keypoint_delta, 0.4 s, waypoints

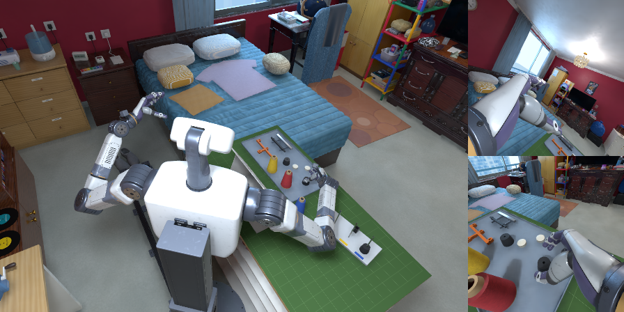R 441 1216 1062, -49 77 42, 65 0 76, 59, tips 15 10 125, 24 83 125, 7 84 126, -10 40 66, -21 39 60. L -296 813 1119, 95 16 28, 19 42 -89, 96, tips 15 12 123, 21 -106 124, 4 -106 125, -13 -107 122, -28 -104 102. Base. Camera 1276, 2 71 70, 100 -3 0

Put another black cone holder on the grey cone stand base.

R499529500510501510491501488t500507500i500491500m500491500r500500500l500500500 L500500500 B500500500
